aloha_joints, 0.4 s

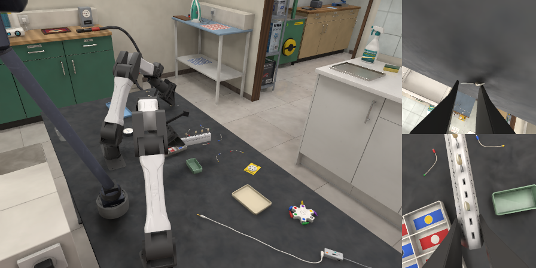R joints 74 48 56 67 120 -106, 317 157 85, 52 -1 -85, -3 -100 0, 27. L joints -48 40 81 27 55 -23, 463 627 17, 71 -6 -70, -15 96 -24, 26. Camera -62 -728 727, 40 75 -53, 89 -45 3
[-0.842, 0.705, 1.416, 0.475, 0.963, -0.408, 0.35, 1.294, 0.836, 0.980, 1.176, 2.100, -1.855, 0.36]

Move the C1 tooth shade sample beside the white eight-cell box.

[-0.789, 0.644, 1.477, 0.492, 1.074, -0.413, 0.35, 1.294, 0.836, 0.980, 1.176, 2.100, -1.855, 0.29]
